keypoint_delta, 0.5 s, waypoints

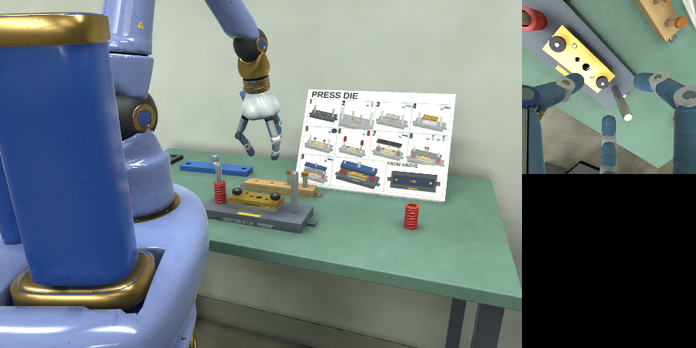R 7 293 986, 12 98 14, 99 -11 -10, 60, tips 0 -38 147, 33 19 147, -33 19 147. Base. Camera 469, -1 34 94, 100 3 0

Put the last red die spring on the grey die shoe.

R673502458524506458515489522t500500500i500500500m500500500 B500500500
